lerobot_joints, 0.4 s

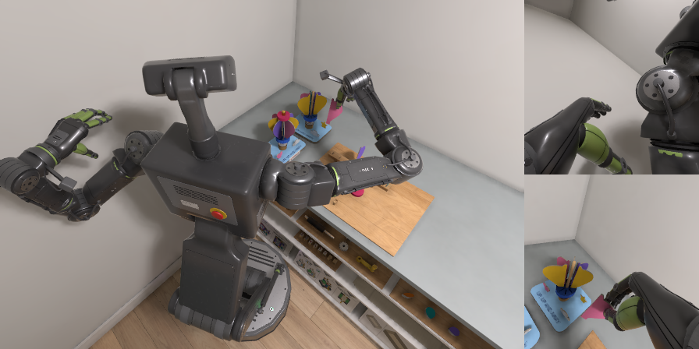R joints 75 57 -58 102 62 -75 47, 560 -266 214, 7 15 -99, 100 -5 7, 1, tips 15 39 124, 24 54 125, 7 54 126, -10 40 63, -21 39 57. L joints 139 138 -10 130 148 -110 7, 10 343 374, 69 14 -71, -73 17 -66, 96, tips 15 12 123, 21 -106 124, 4 -106 125, -13 -107 122, -28 -104 102. Torso joints 439. Base. Camera -345 -292 879, 57 23 -79, 33 -94 -4
{"right_j1.pos": 74.6, "right_j2.pos": 56.7, "right_j3.pos": -58.2, "right_j4.pos": 102.2, "right_j5.pos": 62.4, "right_j6.pos": -75.2, "right_j7.pos": 46.9, "right_grip.pos": 1, "right_thumb_x.pos": 15.0, "right_thumb_y.pos": 38.6, "right_thumb_z.pos": 123.9, "right_index_x.pos": 23.7, "right_index_y.pos": 54.4, "right_index_z.pos": 125.4, "right_middle_x.pos": 6.6, "right_middle_y.pos": 53.8, "right_middle_z.pos": 125.5, "right_ring_x.pos": -9.7, "right_ring_y.pos": 40.0, "right_ring_z.pos": 63.0, "right_little_x.pos": -21.3, "right_little_y.pos": 39.5, "right_little_z.pos": 57.0, "left_j1.pos": 138.6, "left_j2.pos": 138.2, "left_j3.pos": -10.3, "left_j4.pos": 130.5, "left_j5.pos": 147.7, "left_j6.pos": -109.9, "left_j7.pos": 7.4, "left_grip.pos": 100, "left_thumb_x.pos": 15.0, "left_thumb_y.pos": 12.0, "left_thumb_z.pos": 123.1, "left_index_x.pos": 21.1, "left_index_y.pos": -105.7, "left_index_z.pos": 124.2, "left_middle_x.pos": 4.0, "left_middle_y.pos": -106.2, "left_middle_z.pos": 125.3, "left_ring_x.pos": -12.5, "left_ring_y.pos": -106.9, "left_ring_z.pos": 121.5, "left_little_x.pos": -28.1, "left_little_y.pos": -104.4, "left_little_z.pos": 102.2, "t1.pos": 439.3, "forward.pos": 0.0, "left.pos": 0.0, "turn_left.pos": 0.0}

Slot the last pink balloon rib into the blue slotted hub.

{"right_j1.pos": 77.5, "right_j2.pos": 48.3, "right_j3.pos": -61.0, "right_j4.pos": 101.6, "right_j5.pos": 49.7, "right_j6.pos": -86.8, "right_j7.pos": 66.3, "right_grip.pos": 0, "right_thumb_x.pos": 15.1, "right_thumb_y.pos": 41.3, "right_thumb_z.pos": 123.0, "right_index_x.pos": 23.3, "right_index_y.pos": 52.7, "right_index_z.pos": 125.0, "right_middle_x.pos": 6.5, "right_middle_y.pos": 52.6, "right_middle_z.pos": 125.0, "right_ring_x.pos": -9.8, "right_ring_y.pos": 40.1, "right_ring_z.pos": 63.5, "right_little_x.pos": -20.9, "right_little_y.pos": 39.4, "right_little_z.pos": 57.3, "left_j1.pos": 138.6, "left_j2.pos": 138.2, "left_j3.pos": -10.3, "left_j4.pos": 130.5, "left_j5.pos": 147.7, "left_j6.pos": -109.9, "left_j7.pos": 7.5, "left_grip.pos": 100, "left_thumb_x.pos": 15.0, "left_thumb_y.pos": 12.0, "left_thumb_z.pos": 123.1, "left_index_x.pos": 21.1, "left_index_y.pos": -105.7, "left_index_z.pos": 124.2, "left_middle_x.pos": 4.0, "left_middle_y.pos": -106.2, "left_middle_z.pos": 125.3, "left_ring_x.pos": -12.6, "left_ring_y.pos": -106.9, "left_ring_z.pos": 121.5, "left_little_x.pos": -28.2, "left_little_y.pos": -104.4, "left_little_z.pos": 102.2, "t1.pos": 439.3, "forward.pos": 0.0, "left.pos": 0.0, "turn_left.pos": 0.0}
